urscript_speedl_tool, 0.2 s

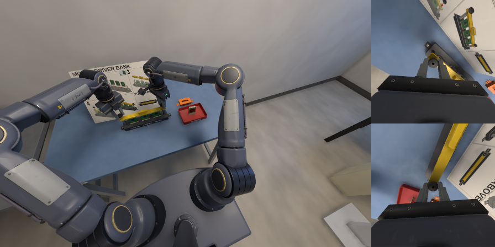R -134 528 488, 0 100 -1, -74 1 67, 25. L -354 528 408, 0 100 0, 55 0 84, 25. Base. Camera 646, 0 83 56, 100 0 0

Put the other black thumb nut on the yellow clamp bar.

speedl(in_tool([-0.008, -0.003, 0.024, -0.06, 0.00, 0.00]), a=5) # right
rq_move(207) # right
speedl(in_tool([0.002, -0.002, 0.025, 0.00, 0.00, 0.00]), a=5) # left
rq_move(206) # left
set_base([0.000, 0.000, 0.00])
